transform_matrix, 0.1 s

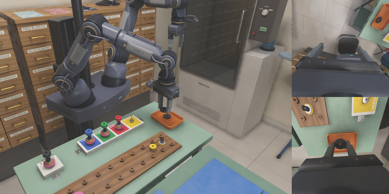R 553 -90 85, -1 0 -100, -96 26 1, 38. L 443 214 259, 0 0 -100, 0 -100 0, 110. Base. Camera 928 -832 624, -46 73 -50, 84 54 1
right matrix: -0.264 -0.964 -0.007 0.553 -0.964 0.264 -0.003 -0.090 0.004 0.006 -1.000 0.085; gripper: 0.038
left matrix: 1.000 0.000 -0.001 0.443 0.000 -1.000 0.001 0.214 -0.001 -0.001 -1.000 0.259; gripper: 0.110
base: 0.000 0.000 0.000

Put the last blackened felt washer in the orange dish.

right matrix: -0.264 -0.964 0.000 0.564 -0.964 0.264 0.000 -0.082 0.000 0.000 -1.000 0.053; gripper: 0.032
left matrix: 1.000 0.000 -0.001 0.443 0.000 -1.000 0.002 0.214 -0.001 -0.002 -1.000 0.259
